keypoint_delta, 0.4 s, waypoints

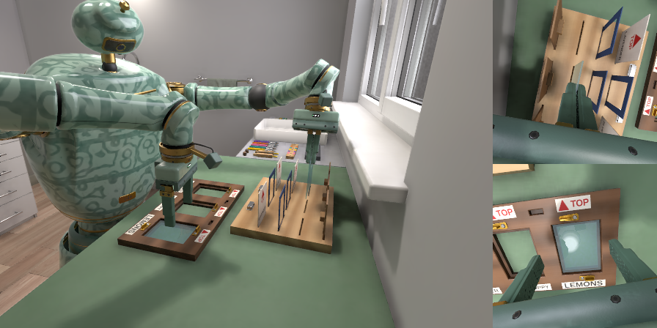R -141 304 543, -3 100 4, -17 3 -98, 89. L 170 222 667, -10 93 -34, -96 0 29, 1. Base. Camera 377, 1 34 94, 100 -2 0

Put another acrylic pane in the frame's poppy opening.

R515453487491486528574506522 L473441498498495485486491481 B500500500
